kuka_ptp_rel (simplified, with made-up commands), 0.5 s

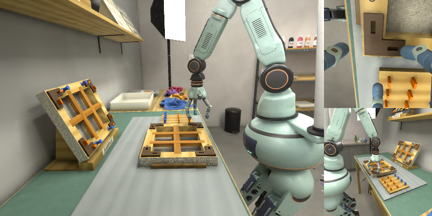R joints 22 11 136 6 27 1, 292 -119 98, 0 0 -100, 89 -46 0, 78, tips 0 -53 146, 38 22 147, -38 22 147. Torso joints 288. Base. Camera 417 848 398, 5 -97 -26, -100 -5 -4

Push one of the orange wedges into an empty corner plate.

PTP_REL {A1 1.70, A2 0.96, A3 -1.90, A4 -0.37, A5 1.09, A6 9.31}
GRIP(34.6)
SET_thumb({thumb_x 0.0, thumb_y 18.7, thumb_z 0.1})
SET_index({index_x -15.8, index_y -8.9, index_z 0.1})
SET_middle({middle_x 16.7, middle_y -9.0, middle_z 0.1})
